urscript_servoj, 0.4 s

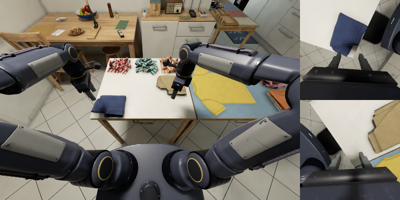R joints -8 16 13 102 -18 73 -35, 397 -135 984, -5 8 -100, 89 -45 -8, 58. L joints -3 8 -9 100 -16 75 -74, 390 298 983, -6 -7 -100, -95 -30 8, 55. Torso joints 440. Base. Head 0 56. Camera 43 0 1442, 56 0 -83, 0 -100 0
servoj([-0.1479, 0.2715, 0.2247, 1.7725, -0.3108, 1.2685, -0.6031]) # right
rq_move(121) # right
servoj([-0.0486, 0.1365, -0.1573, 1.7443, -0.2710, 1.3014, -1.2866]) # left
rq_move(127) # left
set_torso([0.440])
set_base([0.000, 0.000, 0.0000])
set_head([-0.0013, 0.9790])

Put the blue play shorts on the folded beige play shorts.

servoj([-0.2814, 0.4926, 0.2878, 1.6160, -0.3060, 1.2623, -0.5215]) # right
servoj([-0.0081, 0.2376, -0.1595, 1.6456, -0.2222, 1.3235, -1.4104]) # left
rq_move(125) # left
